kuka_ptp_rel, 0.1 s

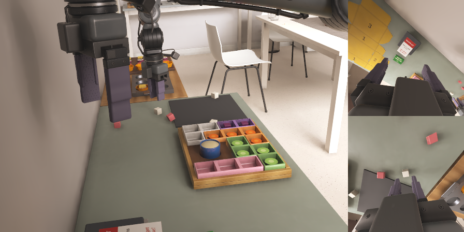R joints -19 62 -49 83 -19 -20 57, 106 -466 72, 0 0 -100, 35 -94 0, 31. L joints -1 13 -24 114 25 -108 13, 394 187 337, 5 4 -100, 22 -98 -3, 94. Torso joints 753. Base. Camera 462 658 517, -32 -86 -41, -93 37 -7

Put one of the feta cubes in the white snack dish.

; hold
